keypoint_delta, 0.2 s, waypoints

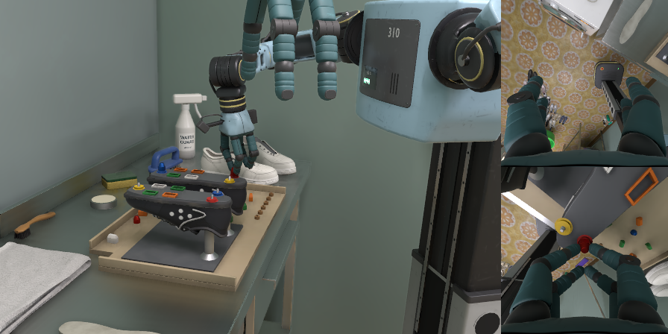R -11 333 1138, 15 99 7, -45 0 89, 10, tips 18 -12 131, 19 13 131, -19 7 128, -19 -7 128. L 33 52 485, 0 100 0, -23 0 97, 112, tips 19 66 131, 19 -66 131, -19 -66 131, -19 66 131. Base. Camera 1413, 1 28 96, 100 -3 0

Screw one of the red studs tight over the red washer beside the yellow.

R500501502489500483521500470t500504499i500492497m500498499r500502499 L501500501499499500499499500 B500500500
